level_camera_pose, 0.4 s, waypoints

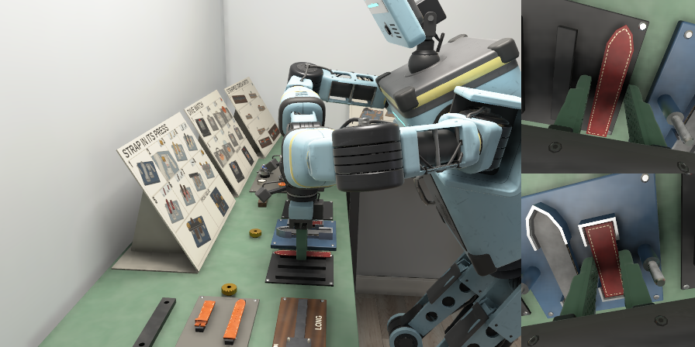R 100 466 1116, 0 100 -1, 13 1 99, 23. L 81 477 972, 0 100 0, 13 0 99, 35. Base. Camera 500, -1 30 96, 100 2 0
R525617529500600499513501599023 L520619493500600500513500599035 B500500500

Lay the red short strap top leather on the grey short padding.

R525617529500600499513501599037 L520619493500600500513500599019
